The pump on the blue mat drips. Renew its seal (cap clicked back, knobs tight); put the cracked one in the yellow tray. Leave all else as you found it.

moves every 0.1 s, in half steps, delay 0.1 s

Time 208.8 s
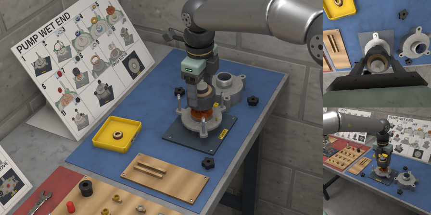C539 R507683487500600500550500587073e562603417

R500502500
R499518502
R500534500500498500500
R500542500e503508517
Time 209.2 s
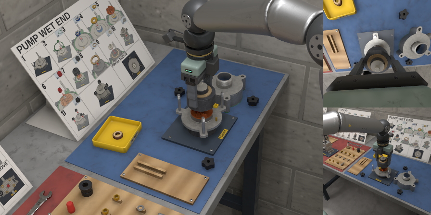C539 R507684487500600500550500587073e561604418

R500540500
R502532501
R498520499
R500514500
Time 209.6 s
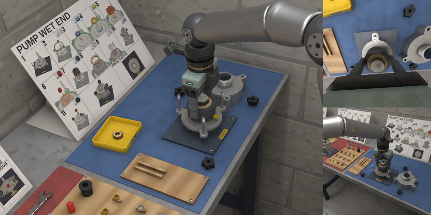C539 R507693487500600500549500587073e562605420

R500510500
hold
hold
R500498500
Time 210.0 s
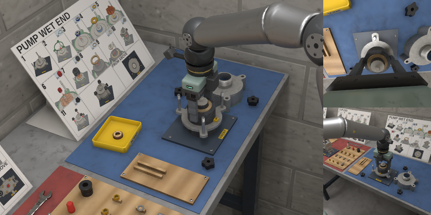C539 R507695487500600500549500587073e561606421

hold
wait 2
R500500500500500500513
hold
hold
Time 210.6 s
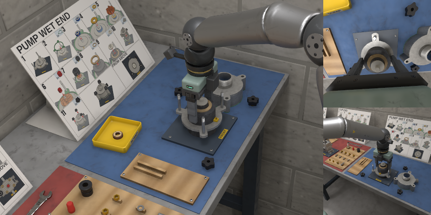C539 R507695487500600500549500587086e561605421

hold
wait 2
R500476500
R500450500
R500436500
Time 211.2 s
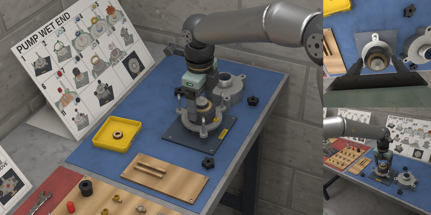C539 R507691487500600500549500587086e561605420

R503438504498500499477
R511454519
R521474542500500500500
R533490564
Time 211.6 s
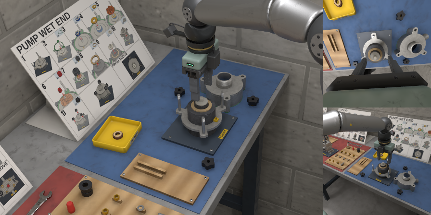C539 R508680490500600500549500587063e562604419

R541500579
R544508585
R544514585
R544524582
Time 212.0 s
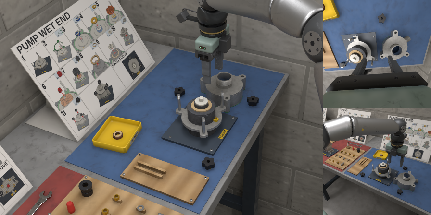C539 R518680507500600500549500587063e563609428

R540536576
R528544555
R514544530
R505528512
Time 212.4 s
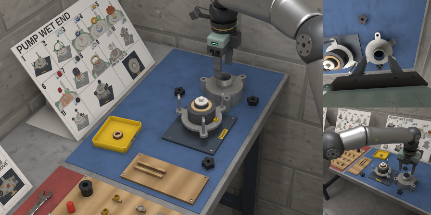C539 R525688521500600499549501587063e563618440

hold
hold
hold
R500516500500502500500
R500534500
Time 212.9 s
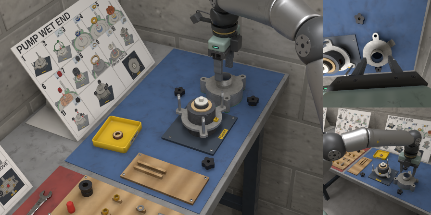C539 R525690522500600500549500587063e563619441

R500538500
R500532500
R500522500
R500510500
